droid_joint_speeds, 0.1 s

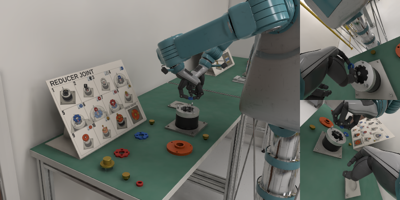R joints 92 14 -145 71 7 19 84, 491 -80 104, 0 0 -100, 26 97 0, 10, tips 16 29 124, 15 65 126, 7 43 74. L joints 63 15 -81 62 104 -84 -101, 403 58 130, -3 -2 -100, 79 61 -3, 8, tips 18 -31 106, 18 -63 108, 7 -45 62. Torso joints 469. Base. Camera -364 1022 589, 68 -64 -36, -68 -73 3

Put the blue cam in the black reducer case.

[0.00, 0.00, 0.00, 0.00, 0.00, 0.00, 0.00, 0.89, 0.000, 0.000, 0.000, 0.000, 0.000, 0.000, 0.000, 0.000, 0.000, 0.06, -0.41, -0.13, -0.66, -0.11, -0.38, -0.77, 1.00, 0.000, 0.000, 0.000, 0.000, 0.000, 0.000, 0.000, 0.000, 0.000, 0.000, 0.000, 0.000, 0.00]
